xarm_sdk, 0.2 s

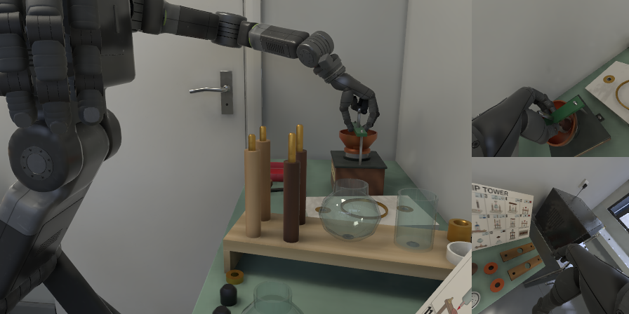R 289 -500 348, 0 0 -100, 50 -87 0, 96, tips 15 -12 123, 21 106 124, 4 106 125, -13 107 122, -28 104 102. L 587 280 175, 3 0 -100, -100 0 -3, 18, tips 15 -30 124, 24 -63 125, 6 -63 125, -10 -42 56, -22 -41 51. Base. Camera 440 -759 377, -15 95 -26, 99 15 -3
right.set_servo_cartesian([288.8, -500.2, 348.1, -179.8, 0.1, 30.1])
right.set_gripper_position(850)
right.move_thumb(15.0, -12.0, 123.1)
right.move_index(21.1, 105.6, 124.2)
right.move_middle(4.0, 106.3, 125.3)
right.move_ring(-12.5, 106.7, 121.6)
right.move_little(-28.1, 104.4, 102.2)
left.set_servo_cartesian([587.1, 279.8, 174.8, -178.2, 0.2, -89.8])
left.set_gripper_position(160)
left.move_thumb(15.3, -30.2, 124.1)
left.move_index(24.1, -63.2, 125.3)
left.move_middle(6.4, -63.4, 125.1)
left.move_ring(-9.9, -41.7, 56.2)
left.move_little(-21.8, -41.2, 51.2)
base.move(0.0, 0.0, 0.0)

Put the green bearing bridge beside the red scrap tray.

right.set_servo_cartesian([288.3, -500.4, 348.3, -179.8, 0.1, 30.1])
left.set_servo_cartesian([586.9, 279.6, 197.8, -178.0, 0.2, -89.8])
left.set_gripper_position(29)
left.move_thumb(16.8, -46.1, 118.8)
left.move_index(22.7, -54.2, 122.3)
left.move_middle(6.0, -56.3, 121.9)
left.move_ring(-10.0, -42.0, 55.9)
left.move_little(-21.4, -41.3, 50.9)
